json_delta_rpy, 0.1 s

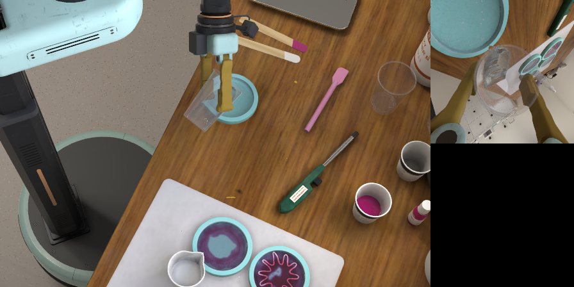R 243 -129 76, -24 -66 -71, 14 -75 65, 57. Camera -29 -670 1189, 19 37 -91, 92 -38 4

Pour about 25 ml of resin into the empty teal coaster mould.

{"arm": {"position": {"x": -1.2, "y": 1.1, "z": 1.8}, "rotation": {"roll": -1.1, "pitch": -2.5, "yaw": -2.5}, "grip": 0.56}}
